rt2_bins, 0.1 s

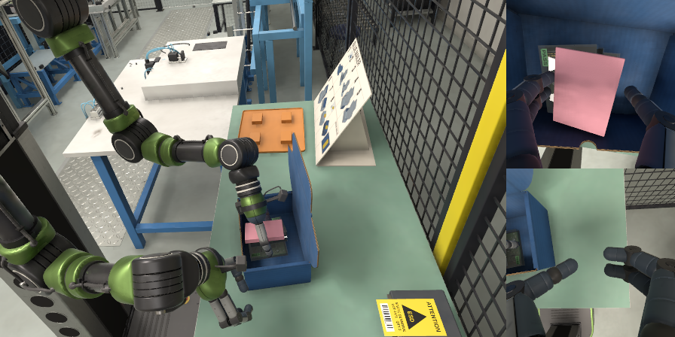R 497 -289 132, 50 0 -87, 1 -100 0, 30, tips 0 -24 130, 12 23 131, -12 23 131. L 535 -56 52, 17 2 -98, 11 -99 0, 95, tips 0 55 146, 12 -53 147, -12 -61 147. Base. Camera 577 -667 788, -7 77 -64, 100 0 -10

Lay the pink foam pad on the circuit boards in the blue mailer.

0 128 128 128 128 128 128 194 128 128 128 128 128 128 128 128 128 128 128 129 128 128 128 65 128 128 128 128 128 128 128 129 128 128 128 128
